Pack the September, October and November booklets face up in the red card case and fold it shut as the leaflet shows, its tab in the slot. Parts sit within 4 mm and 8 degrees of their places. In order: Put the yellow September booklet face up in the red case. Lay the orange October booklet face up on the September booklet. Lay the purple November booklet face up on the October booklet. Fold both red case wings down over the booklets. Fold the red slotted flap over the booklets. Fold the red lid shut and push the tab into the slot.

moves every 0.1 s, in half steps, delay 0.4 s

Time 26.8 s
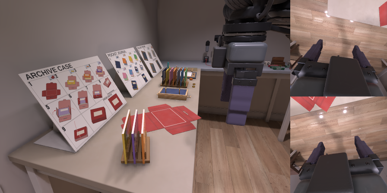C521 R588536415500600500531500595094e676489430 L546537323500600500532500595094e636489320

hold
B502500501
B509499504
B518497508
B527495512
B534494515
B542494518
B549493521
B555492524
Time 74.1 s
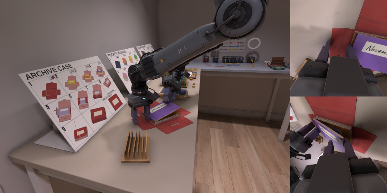C521 R529581428471570435565564540034e609486481 L496590403500600500585500553050e561492356

R500500500
hold
R501498502 L500498500500500500460
R514484508505502497500 L496494498500500500460
R524474513513502494466 L492490495500500500460
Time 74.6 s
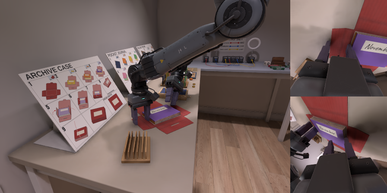C521 R532581430471571435565564540034e611486482 L496590403500600500585500553050e561492356

R528484511520504490500 L489490493
R524498509524506486500 L486490492500500500460
R524504509526506485500 L483492491
R525504511527504486500 L484494493
R525508511527504486500 L484494493
R524512509528506485500 L484494493
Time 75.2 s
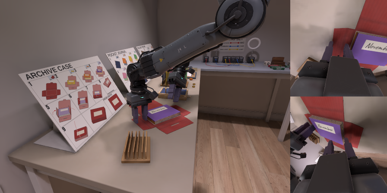C521 R537578432475581447571553546022e619481480 L494587402500600500585500553013e560492356

R524514509530506484500 L484494493
R524512509527506483500 L486496492
R523514512527506483500 L483496491
R525518511528506485500 L484496493
R525518511528506485500 L490498495
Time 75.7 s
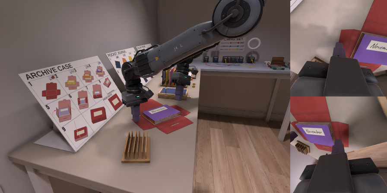C521 R543580435484594469579531553000e623479476 L490586400500600500585500553000e558491356

R523516512527506486500 L497500499
R514510508518504491500
hold
hold
R500500500
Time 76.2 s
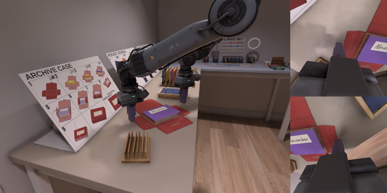C521 R551584438499600497585503553000e617483480 L486585398500600500585500553000e556491356

R500502500 L500502500
R497516499 L503516501
R493530497 L507530503
R493528497 L505530501
R499520498 L501520502
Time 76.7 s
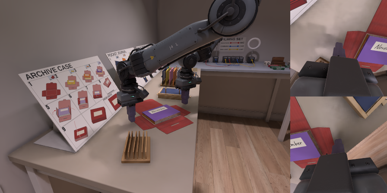C521 R552585438500600500585500552000e615484481 L486585398500600500585500553000e556491356

R500510500
L500506500
hold
hold
R496504498 L504504502
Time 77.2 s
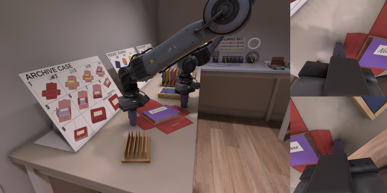C521 R551590438500600500585500552000e613485478 L487590398500600500585500553000e554490357

R492502495 L508502505
R487502494 L512502509
R483500491 L511500507
R489494493 L508494505
R492486495 L508488505
R490478495498500501500 L510482505
R489474493 L513478506
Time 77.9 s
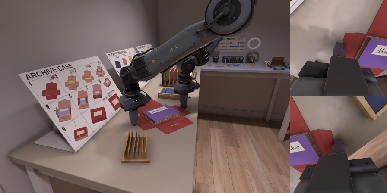C521 R549590437501600500585499552000e612486477 L489590399499600500585501553000e555490357

R486474492 L514478508
R485476490 L516480507
R489486493 L513488506
hold
hold
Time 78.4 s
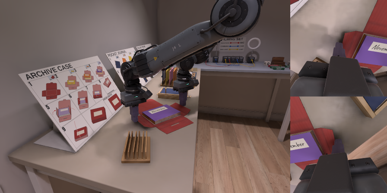C521 R548585436501600500585499552000e612485479 L490584400499600499585501553000e559492355

hold
R500498500 L504500500501500497500
R502494503 L511494498505500492500
R506492506498500504540 L521490497509500488500
R500494507495500508540 L542490500512500481500
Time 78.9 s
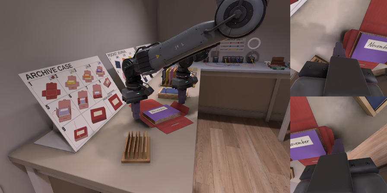C521 R547583436501600500585499552000e612486479 L491583401499600500585501553000e560492355

R490494506495500510540 L562492507515500475500
R479496503492500514540 L572494510516500472500
R472496503490500518540 L570498512515500475500
R470498504488500519540 L561508517510500482500
R467498503488500519540 L552516520505500490500
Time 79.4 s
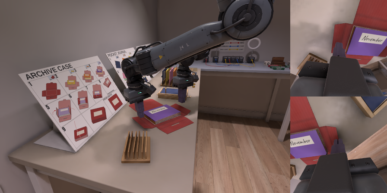C521 R546582437494600496585507552023e615484480 L502581402517598511583480552000e567493359

R468496501488500519535 L535520516
R471496501490500518500 L521522511
R482498501495500510500 L508514505
R494500501498500504500
hold
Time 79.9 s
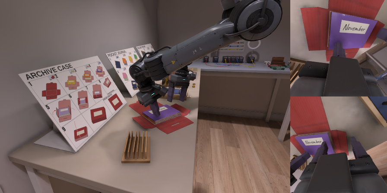C521 R537581438477596485582527550094e620481479 L516584406528594517580467550000e574493364

hold
R495514499
R491526496500498500500
R488524496
R490514495
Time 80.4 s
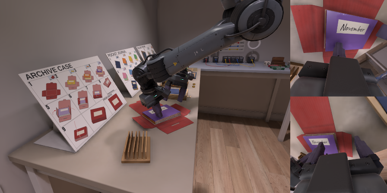C521 R535581438474595484581531550094e620481479 L516585406528594517580467550000e574493364

R489496493
R489480493
R482472490e496502505
R481474488
R479474489
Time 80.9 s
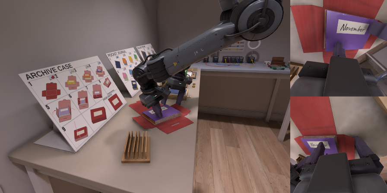C521 R533585437474595484581530551094e616483477 L516585406528595517580467550000e574493364

R478476487
R474480483
R473484482
R470490481
R470498481
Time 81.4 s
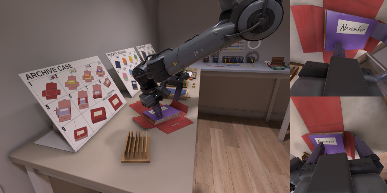C521 R527577433474595484581531551094e615484477 L516585406528595517580467550000e574493364

R470504481
R474510483
R478516487
R485520490
R492520495
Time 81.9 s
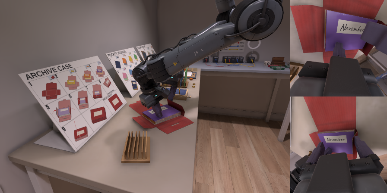C521 R520576428474595483581531551094e609487474 L516585406528594517580467550000e574493364

R496520498
hold
hold
R500506500 L490490495499500503500
L476478484498500504500
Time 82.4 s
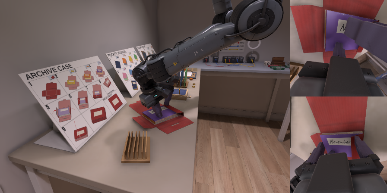C521 R516581426474595484581531551094e604489471 L516585406528595517580467550000e574493364

R500506500 L457480472497500507500
L443490464494500509500
L433498459493500511500
L428506457492498514500
L435516458493498511500
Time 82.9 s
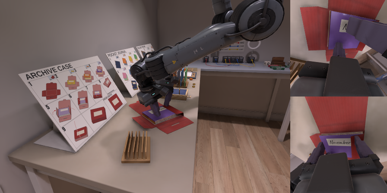C521 R516581426475595484581530551094e603490471 L510582402524596515581472551000e573493363

L444520466495500508500
L466514478
hold
hold
hold
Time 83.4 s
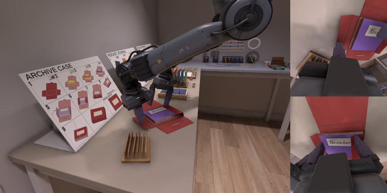C521 R516581426475595484581530551094e603490471 L494584392515598510583482552000e561492357

hold
hold
hold
L503500501
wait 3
L501516502497500507500
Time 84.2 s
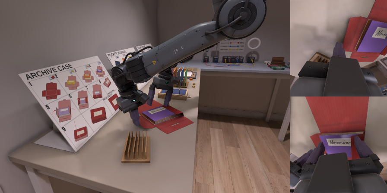C521 R516581426474595484581530551093e603490471 L492585391515598509583482553000e559492357

L504528502493500511500
L509526504494502509500
L510514505
L510498508506500491500
L512484509514500477500
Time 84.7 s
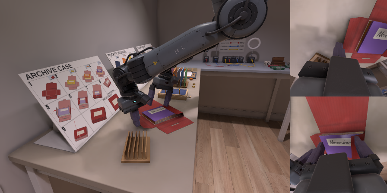C521 R516581426474595484581530551093e603490471 L493588391511599507584487553000e560492355

L516478511517500474500
L517478513514500477500
L520478514510500482500
L523478514507500489500
L526480517502500496500
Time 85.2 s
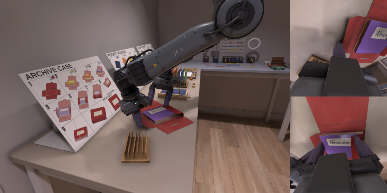C521 R516581426474595484581530551093e603490471 L496586393524596515581472551000e558491359

L529484517
L532490518498500501500
L532496518498500504500
L532502518498500504500
L529508517498500504500
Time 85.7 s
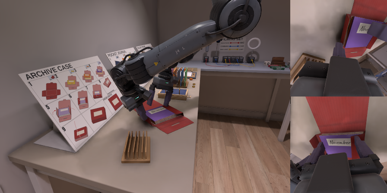C521 R516581426474595484581530551093e603490471 L502581397530594519580465550000e562491364

L525512515498500504500
R504506502502500499500 L523516514498500504500
R501512502505500490500 L518518510498500504500
R501518502512500481500 L513518506
R500518500514500477500 L507512503
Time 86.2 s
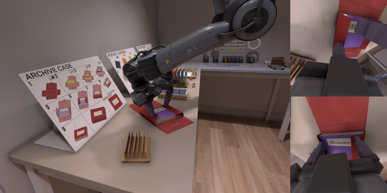C521 R516581426474595484581530551093e603490471 L510582403526595516581470550000e571493363

R500518500514500477500
R501518502513500478500
R503516501512500481500
R503512501507500489500
R503508501502500496500
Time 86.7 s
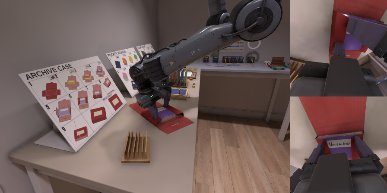C521 R516584426494600496585508553094e593493468 L512584404524596515581471551000e572493361

hold
hold
L499486491502502499500
L498466480504504502500
L499460471509508506500
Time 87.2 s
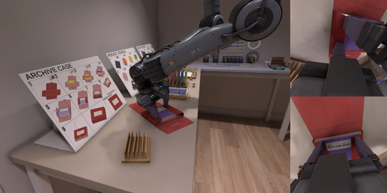C521 R515585426501600500585499553094e586494466 L512584404524596515581471551000e572493361

L509464464513514511500
L516466460515520514500
L521470462515522517500
L523476465515524517500
L525482471513526518500
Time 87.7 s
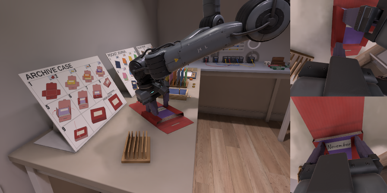C521 R515585426501600500585500553094e586494466 L513576397520596521587473541000e580493361

L526488477510528517500e534496487
L527496483505528516500e529500471
L525502492502530515500
L527506498500530516500
L525508499499530517500
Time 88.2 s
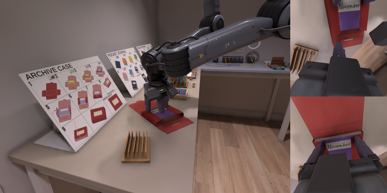C521 R515585426500600500585500553094e586494466 L519570389511595528597484518000e593492361

L528508500499532517500
L526508501500532516500
L526508501499530514500
L526508501498530515500
L527508502498532515500
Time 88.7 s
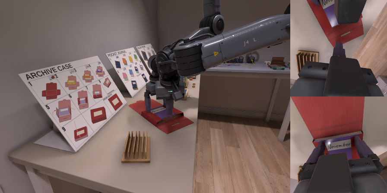C521 R515585426500600500585500553094e586494467 L526572388503597526599500489000e600492344

L529510501497532514500
L527512502495532510500
L530516503492532507500
L530520503489530504500
L530522503486530504500
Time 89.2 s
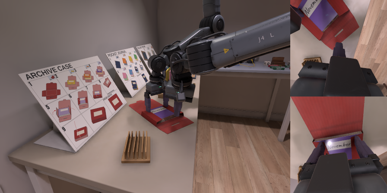C521 R515585426500600500585500553094e586494467 L534574389497597524590513459000e600489326

L530522503485532502500
L530522503484532500500
L531522505484530500500
L531522505484530500500
L527520502486530499500
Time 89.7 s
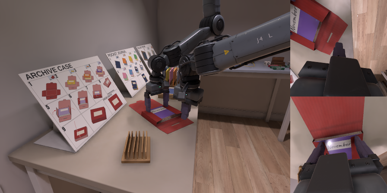C521 R515585426500600500585500553094e586494466 L542580390499599513573510432000e593488318

L517512501491518501500
L507504500497506499500
hold
hold
L500516504500498500500
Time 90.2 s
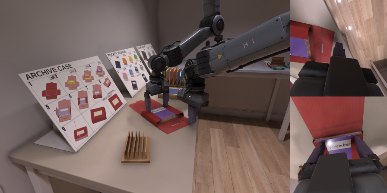C521 R515585426500600500585500553094e586494466 L549585391500600500553500415000e584489318

L498532508e494506518
L498528508
L499516505
L495506508
L492500510
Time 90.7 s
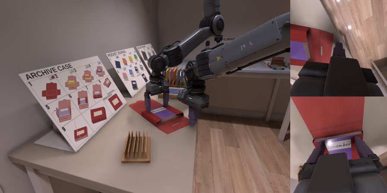C521 R515585426500600500585500553094e586494466 L549589391500600500553500415000e583490320

L491494512
L495484508
L495474508
L493466511
L490466515
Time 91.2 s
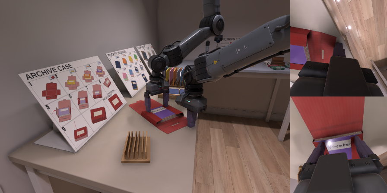C521 R515585426500600500585500553094e586494466 L548590393500600499553499415000e582491323

L488468519
L486470523
L486474520504500502500
L500490500511500507500
L517508474518500510500
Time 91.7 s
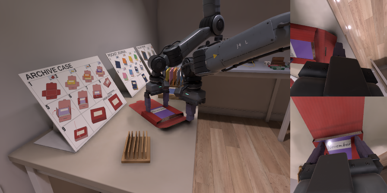C521 R515585426500600500585500553094e586494467 L547582395501600499553499415000e584491323

L524522462523500514500
L519530470524500516500
L510520482515500510500
L505506492
hold
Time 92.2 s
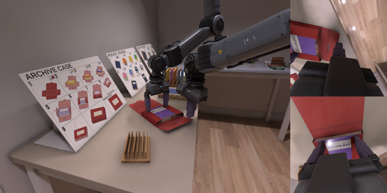C521 R515585426500600500585500553094e586494467 L549582392492599513553515416000e584487312

hold
hold
L498516508509500506500
L494530513516500511500
L492526514514500508500
L490514515509498504500
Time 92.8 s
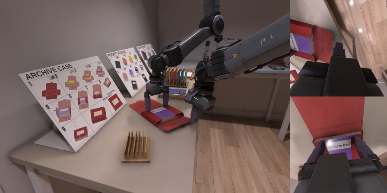C521 R515585426500600500585500553094e586494467 L549584390489598517552521417000e584485308

L494496513505500504500
L495480508504500502500
L493472511
L490472515501500502500e505498501
L487470522
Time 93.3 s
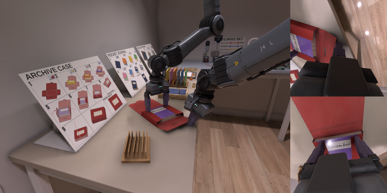C521 R515585426500600500585500553094e586494467 L547588394483595527551532420000e583485309

L483472526
L481474530
L480478533
L478486534
L477492535
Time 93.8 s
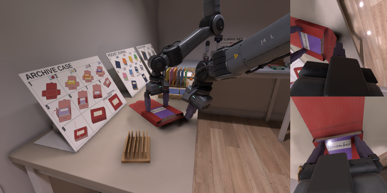C521 R515585426500600500585500553094e586493466 L544580399482594528550534420000e583485309

L478500534
L478508534
L481518530
L485526525
L490528515
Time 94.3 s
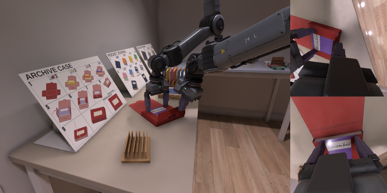C521 R515585426500600500585500553094e586493466 L539577408482594529550534421000e580488316

L498522504
L507498489503500501500
L518476473504500502500
L526474458505500504500
L529484455509500506500
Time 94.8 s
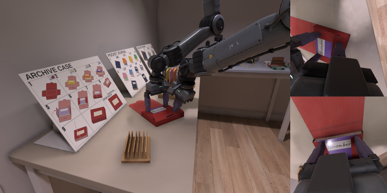C521 R515585426500600500585500553094e586493466 L535583413481594529550535421000e577491323

L530500454511500507500
L526514461510500505500
L517532478507500503500
L504542495504500502500
L495528510500500500500
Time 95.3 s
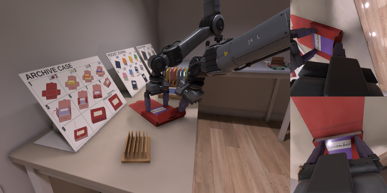C521 R515585426500600500585500553094e586493466 L541579403477591535549542423000e582485310

L490508515496500498500
L490498515492500495500
L493494511489500493500
L492492510485500490500
L493494511484500489500
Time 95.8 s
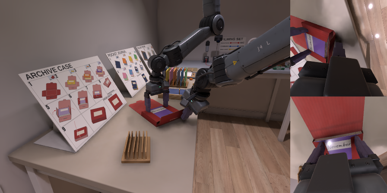C521 R515585426500600500585500553094e586493466 L542586403476590537548544424000e582486312

L494496509485500490500
L495498508485500490500
L495500508485500490500
L495502508486500492500
L496506505489500493500
